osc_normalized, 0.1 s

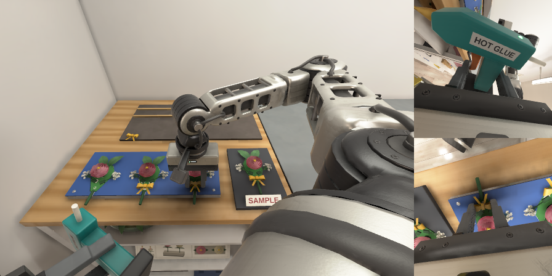R 312 -233 898, 0 0 -100, 71 70 0, 31. L 268 -16 972, 0 -98 -17, 1 -17 98, 51. Base. Head -46 40. Camera 100 -61 1278, 54 -55 -64, -71 -70 0

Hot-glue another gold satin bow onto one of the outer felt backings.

[-0.002, 0.001, -0.017, 0.000, 0.000, 0.000, 0.50, 0.000, 0.000, 0.000, 0.000, 0.000, 0.000, 0.09, 0.000, 0.000, 0.000, 0.000, 0.000]
